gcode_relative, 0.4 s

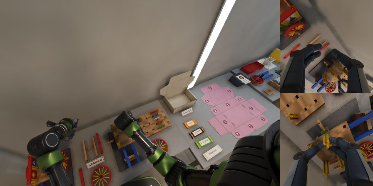R 463 1 988, -4 0 -100, -98 20 4, 8, tips 0 -13 144, 12 15 147, -12 10 145. L 443 298 1121, 32 14 -94, 84 -50 22, 26, tips 0 22 145, 12 -20 146, -12 -21 146. Base. Head -10 51. Camera 107 -12 1793, 61 -11 -78, -17 -98 0

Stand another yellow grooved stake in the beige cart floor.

T1 G91 G1 X0.0 Y0.0 Z0.0 A0.0 B0.0 C0.0 S16.8
T1 M100 (thumb) 0.0 -8.3 0.8
T1 M100 (index) 0.0 10.1 0.5
T1 M100 (middle) 0.0 6.0 0.4
T2 G91 G1 X0.0 Y0.0 Z0.0 A0.0 B0.0 C0.0 S25.4
